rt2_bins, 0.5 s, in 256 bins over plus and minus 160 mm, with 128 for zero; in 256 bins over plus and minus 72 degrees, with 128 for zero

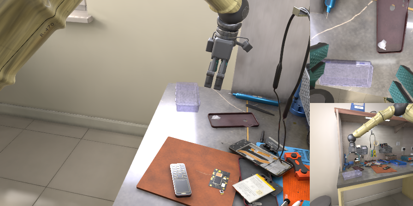R 842 -468 112, -3 11 -99, -98 -19 1, 112. Camera -14 -713 563, 74 41 -53, 48 -88 0

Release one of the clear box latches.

0 146 139 113 129 127 150 0
